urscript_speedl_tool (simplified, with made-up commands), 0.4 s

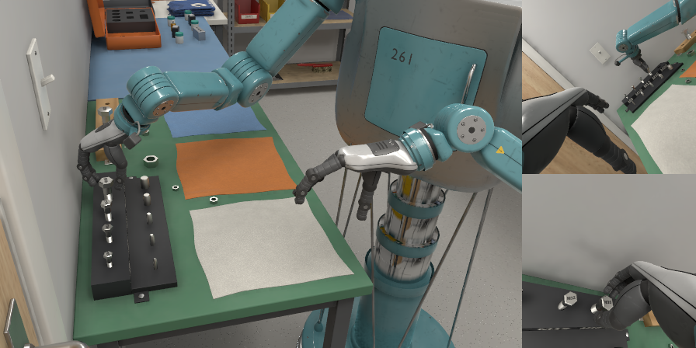R -281 529 799, -2 100 0, -97 -2 26, 35, tips 15 21 124, 21 72 125, 4 72 126. L 128 447 632, -41 91 -6, 90 42 15, 96, tips 15 12 123, 21 -106 124, 4 -106 125. Base. Camera 1430, 2 53 85, 100 -4 0

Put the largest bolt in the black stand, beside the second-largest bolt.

right: speedl(in_tool([-0.032, 0.000, -0.099, 0.00, 0.00, 0.00]), a=5)
right: rq_move(160)
right: set_thumb([0.000, 0.000, 0.000])
right: set_index([0.000, 0.000, 0.000])
right: set_middle([0.000, 0.000, 0.000])
left: speedl(in_tool([0.000, 0.000, 0.000, 0.00, 0.00, 0.00]), a=5)
left: rq_move(0)
left: set_thumb([0.000, 0.000, 0.000])
left: set_index([0.000, 0.000, 0.000])
left: set_middle([0.000, 0.000, 0.000])
set_base([0.000, 0.000, 0.000])
